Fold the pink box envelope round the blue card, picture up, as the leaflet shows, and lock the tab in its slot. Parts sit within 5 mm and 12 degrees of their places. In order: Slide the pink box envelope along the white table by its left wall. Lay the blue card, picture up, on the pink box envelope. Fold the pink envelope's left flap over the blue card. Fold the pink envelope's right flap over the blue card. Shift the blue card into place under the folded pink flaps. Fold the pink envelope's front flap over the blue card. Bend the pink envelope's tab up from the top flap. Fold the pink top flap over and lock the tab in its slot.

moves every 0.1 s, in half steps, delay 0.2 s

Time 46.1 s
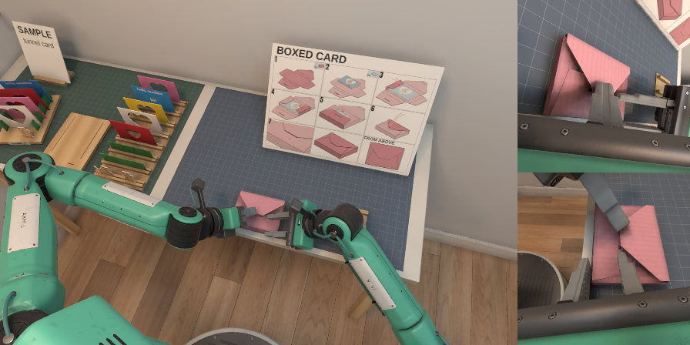C559 R491723341423559524517484597035e581729258 L483720349565562544575438477000e360675353

hold
hold
R500506498 L500502498
L499504496
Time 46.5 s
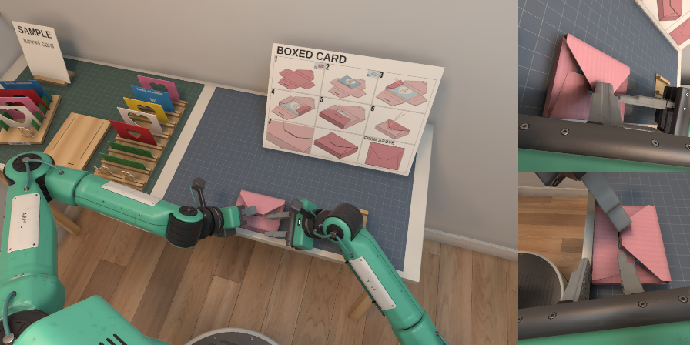C559 R491723341423559524517484597035e581729258 L483720350565562544575438477000e360675353

L499506496
L500508498498502500500
L500508498483514507500
R500504498 L500506500466528513500e484426504
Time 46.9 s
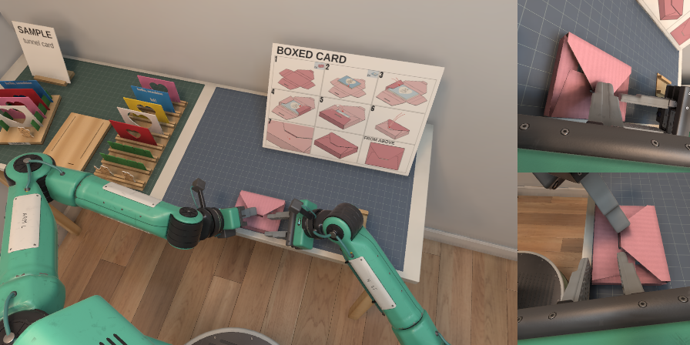C559 R491723341423560523517484597035e581729258 L483721349565562543575438477000e359676353

L500500502458534514500
L500496502457534512500
L500496502459532510500e505462503
R500502498 L500496500463528510500e508508503
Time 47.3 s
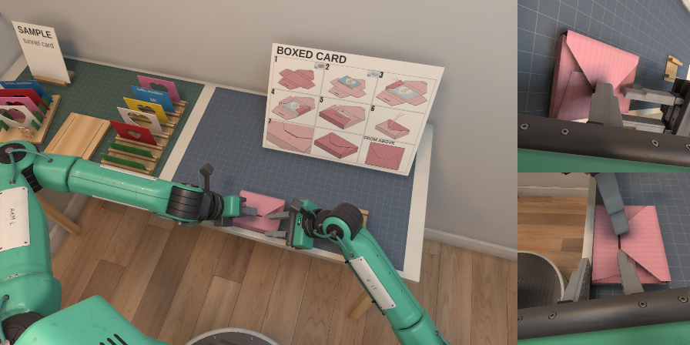C559 R491723341423560523517484597035e581729258 L483722349564576510576439476000e358661354

L500498498479518505500
L500498498492506501500
hold
hold
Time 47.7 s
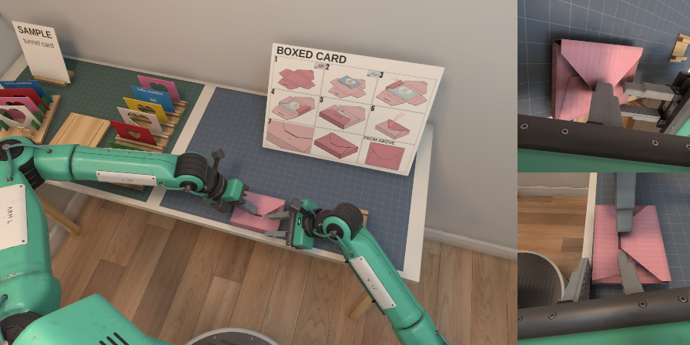C559 R491723341423560523517484597034e581729258 L484722350561578489575438477000e358662354

L500502498492508503500
R500500498 L500502498485514506500
L500502498486510504500
R500498498
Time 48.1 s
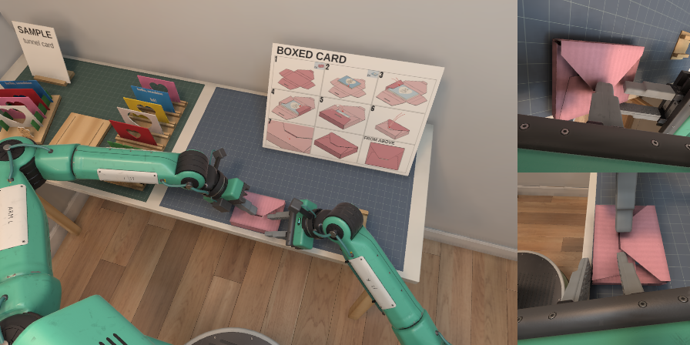C559 R491723341423560523517484597034e581729258 L483722350558579481575439477000e360663354

L500502498
L500502498
L500504498
L500504498
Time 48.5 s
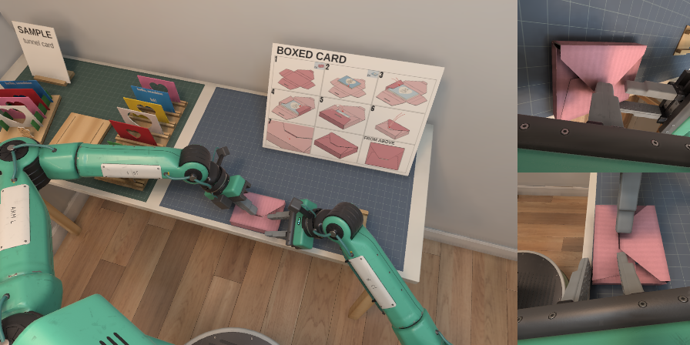C559 R491723341424560523517485597034e581729258 L483723350558579479575438477000e360664354

L500506498
hold
L496494499
L492476501500500502540
L479444507500500500540
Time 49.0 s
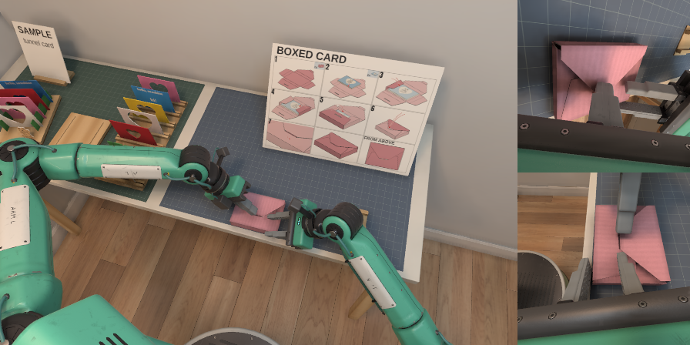C559 R491723341424560523517485597034e581729258 L483723350558579479575438477000e360664354

L467420511500500500540
L459410512500500500521
L459416512
L469440509
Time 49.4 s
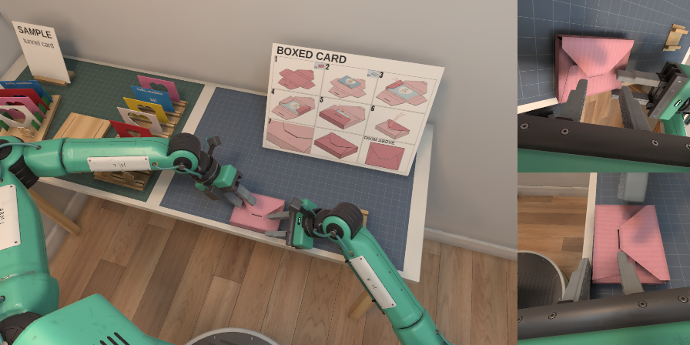C559 R491723341424560523517485597034e581729258 L477708352558579479575438477044e353658351

L482464505
L494484501
L498494498
hold
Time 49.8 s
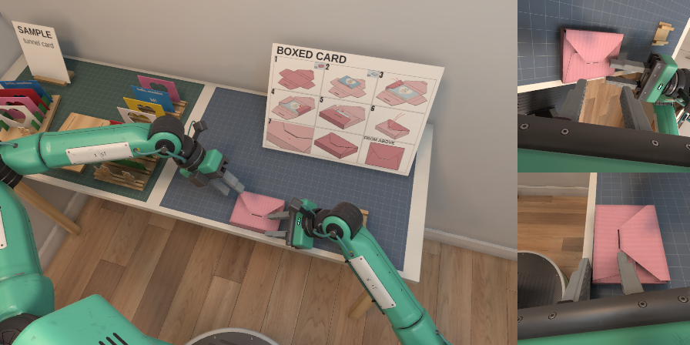C559 R491723341424560523517485597034e581729258 L473700354558579479575438477044e349655349

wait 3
R504486497
R511472494500500500510
R527448490
R542430486
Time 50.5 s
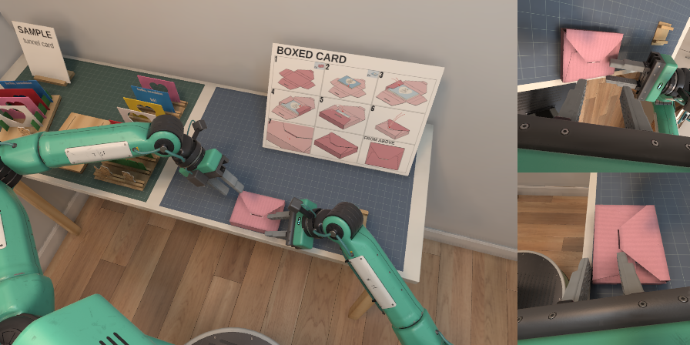C559 R492721341424560523517485597034e582728259 L473700353558579479575438477044e349655349

R552424482
R554430482
R540450484
R523468491
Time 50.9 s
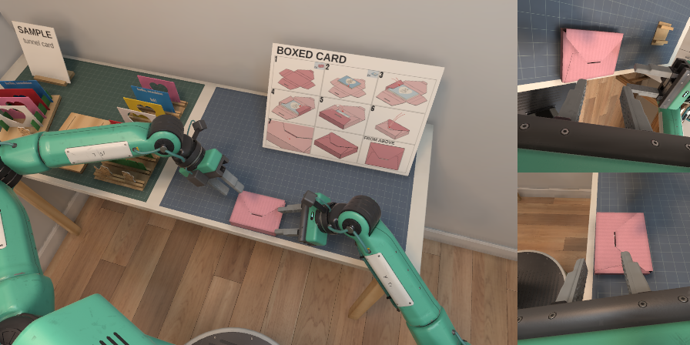C559 R501708338424560523517485597044e590720258 L473700353558579478575438477044e349655349

R510486497
hold
hold
hold
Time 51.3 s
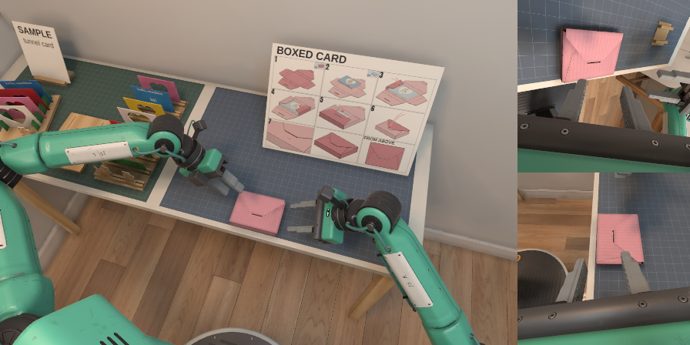C559 R506702336424560523517485597044e592718258 L473700353558579479575438477044e349655349

R500532514487512484460e491498524 L484536504505500505460
R500564528475524467460 L470576513507498509460
R499578536468530460464 L460596516508496511460e487524494
R499576535470528464500 L462592514506496511500e491518495
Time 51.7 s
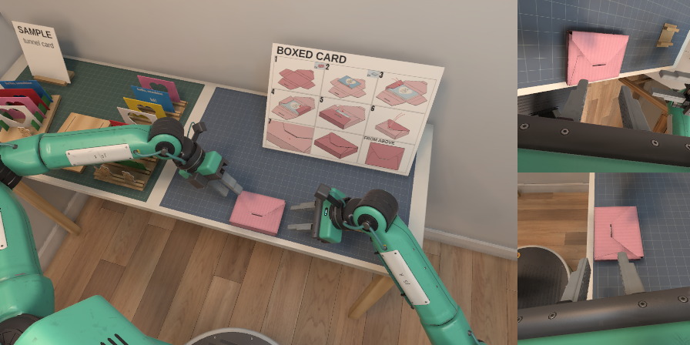C559 R506709339433570523523491597014e590717262 L470707355555581481577442476019e348657349

R495564523482518474500 L477574505505498507500
R492550511492508487500 L494556499
R492536503 L505536495502500502500
R492526501 L509524495
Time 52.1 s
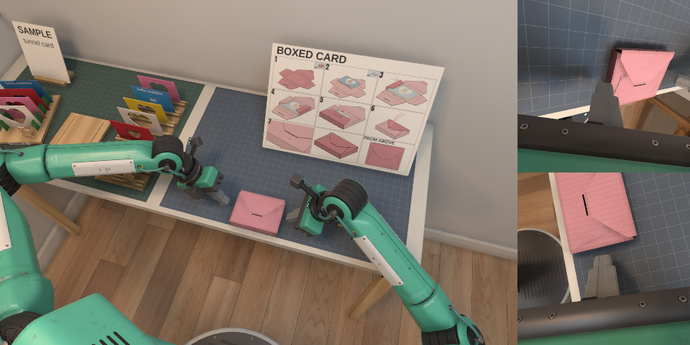C559 R505723345450585519536500593000e586716270 L465724357551584484581446475000e346661348

R488514500500500500500 L514512496
R484502502 L516504496
R486498502 L513498494
R490498501 L509498495
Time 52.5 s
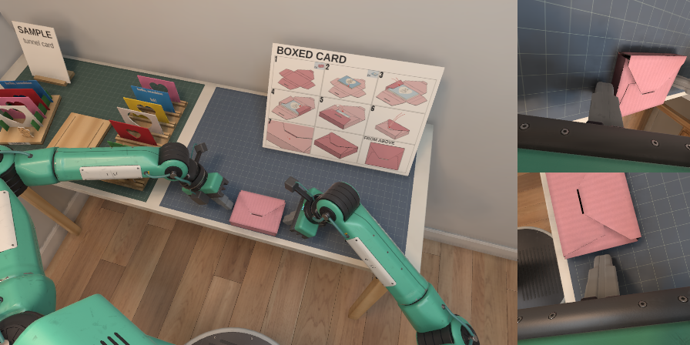C559 R502727346451585519536500593000e585718271 L467727356551585485581447475000e349663349

L506498497
R498496498 L502496498
R506492497 L496492501
R511482492502498502540 L490482501500500498540
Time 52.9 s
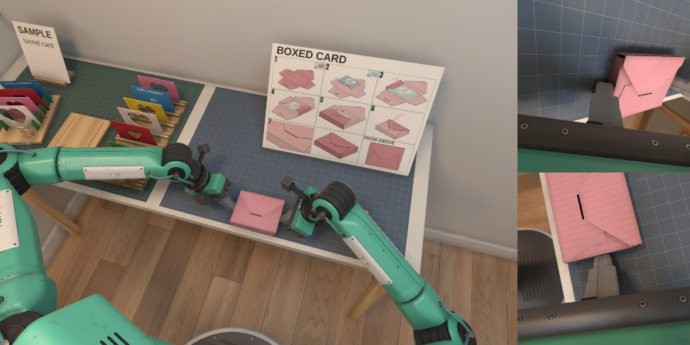C559 R501727346451585519536500593000e584718272 L469727356551585485581447475000e350663350

R514460484510492511540 L496456499497500496540
R510438474517484522540 L511428492495502493540
R511424466522480529500 L520410487495502493500
R511418466525478531500e516500469 L522406487495502491500e505470503
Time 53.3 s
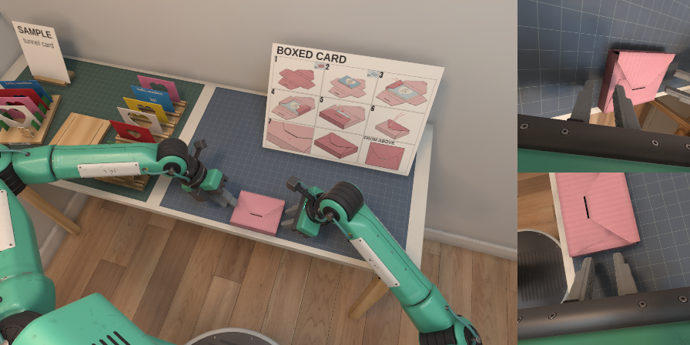C559 R504719343443580521531497595044e588717267 L468719356553583483580444476044e348661349

R507424469522480529500e512508460 L519414489495502491500
R504438473520482525500 L515430492495502493500
R504462483512490514500 L509456495
R501488494503496506500
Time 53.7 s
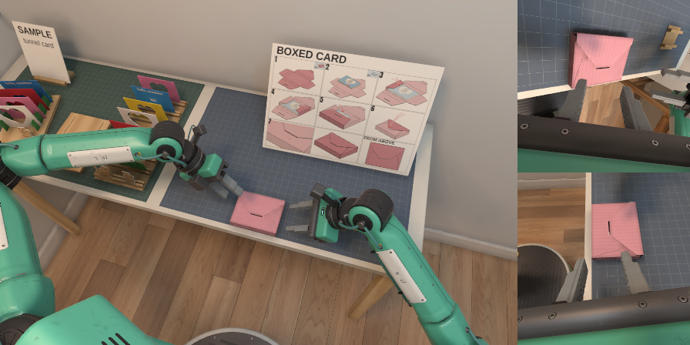C559 R505704337426563524519486597044e591717259 L472701354557579479576439477044e349654349

hold
hold
hold
hold
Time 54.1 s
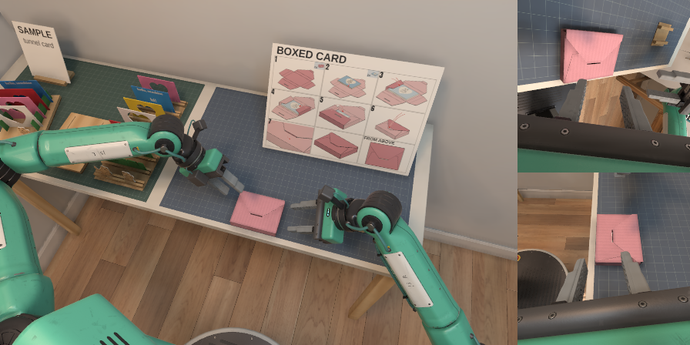C559 R506702337424560523517485597044e592718258 L473700354558579479576439477044e349654349

hold
R500498498
hold
hold
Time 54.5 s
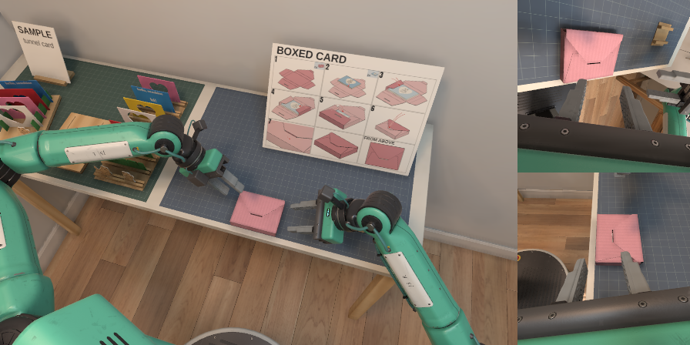C559 R506702336424560523517485597044e592718258 L473700353558579479576439477044e349654349

hold
hold
hold
hold
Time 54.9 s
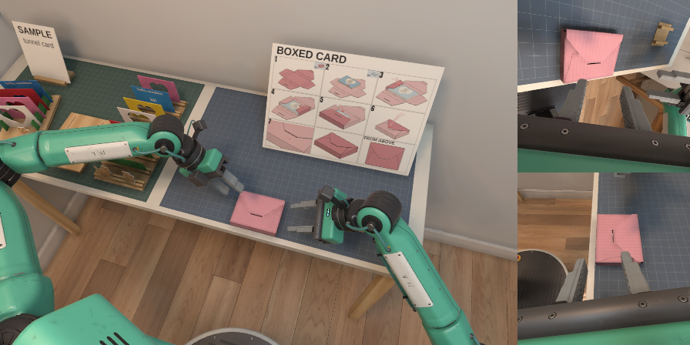C559 R506702336424560523517485597044e592718258 L473700353558579479576439477044e349654349

done
